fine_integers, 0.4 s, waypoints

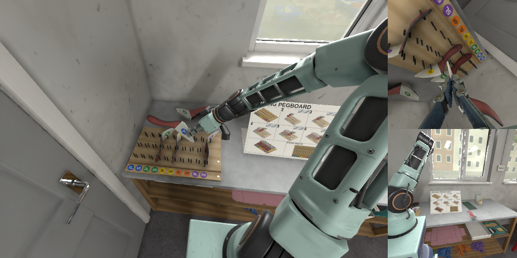R 451 204 213, 14 61 -78, -88 44 19, 3. Base. Head 6 49. Camera -2 143 763, 66 7 -75, 10 -99 0
45113,20399,21323,-12962,22629,6723,283,0,0,0,1012,8516

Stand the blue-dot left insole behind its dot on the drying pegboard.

49126,28981,20137,-18678,19768,3328,0,-2,-2,0,982,8502
